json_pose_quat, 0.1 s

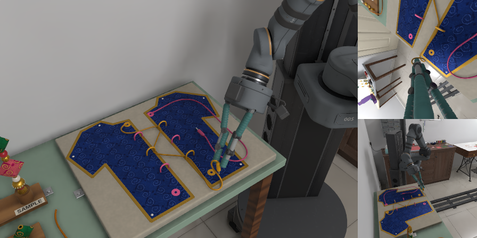R 248 -360 69, 54 -40 -74, -84 -29 -46, 11. Base. Camera 801 -478 715, -74 2 -67, 5 100 -2
{"arm": {"position": [0.248, -0.360, 0.069], "rotation": [0.023, -0.717, 0.597, -0.358], "gripper": 0.011}, "base": [0.000, 0.000, 0.000]}

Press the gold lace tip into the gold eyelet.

{"arm": {"position": [0.225, -0.367, 0.053], "rotation": [-0.012, -0.757, 0.547, -0.356], "gripper": 0.007}}
